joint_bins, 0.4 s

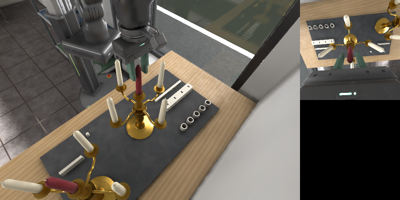R joints 37 41 48 1 86 -11, 520 -430 396, 8 -4 -100, -45 -89 0, 36. Torso joints 468. Camera 649 -738 742, -16 54 -83, 94 33 4

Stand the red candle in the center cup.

128 127 112 128 146 128 177 128
